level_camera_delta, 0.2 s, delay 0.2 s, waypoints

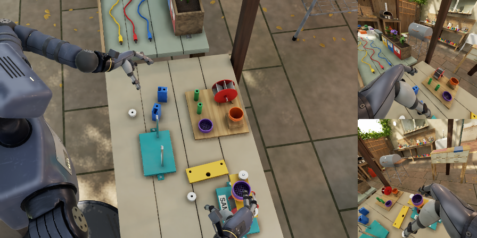R 164 1101 392, -25 64 72, 94 0 33, 96, tips 15 -12 123, 21 106 124, 4 106 125, -13 107 122, -28 104 102. L -98 1137 873, 66 72 -22, -31 0 -95, 96, tips 15 12 123, 23 -105 124, 6 -106 125, -10 -40 66, -21 -39 60. Base. Camera 1403, 2 86 52, 100 -2 0

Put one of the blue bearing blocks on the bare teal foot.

R500500500500500500500 L488539505500500500484t500489501i500514501m500512500r500500500l501500500 B500500500
